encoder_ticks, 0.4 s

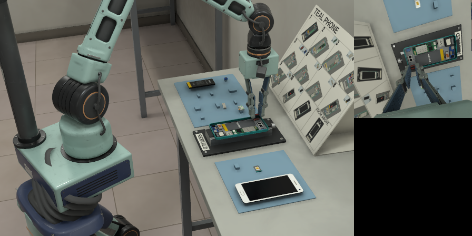R joints -11 31 -40 101 23 56 77, 494 -159 65, 1 0 -100, -91 41 -1, 15. Torso joints 303. Base. Camera -418 -1050 862, 48 69 -54, 80 -60 -5
1921,2400,1596,3194,2315,2690,2919,15,303,0,0,2048

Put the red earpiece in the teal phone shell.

1920,2401,1597,3198,2316,2685,2920,12,303,0,0,2048
